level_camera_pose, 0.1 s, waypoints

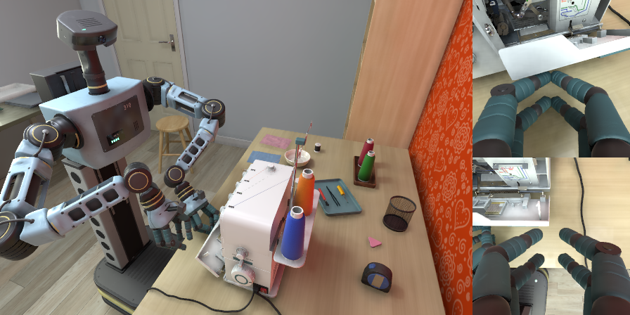R -170 607 510, 39 91 -15, -36 0 -93, 18, tips 18 -17 131, 19 17 131, -19 17 131, -19 -17 131. L -98 703 638, 58 64 -50, -65 0 -76, 0, tips 19 6 130, 19 -7 130, -19 -7 130, -19 6 130. Base. Camera 743, -1 55 84, 100 3 0
R457652377539591485464500407018t500500500i500500500m500500500r500500500 L475676409558564450435500424000t500500500i500500500m500500500r500500500 B500500500

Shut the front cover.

R453649377543589484465500406020t500499499i500502500m500500499r500500499 L480667408558564450435500424000t500499499i500502499m500503499r500497499
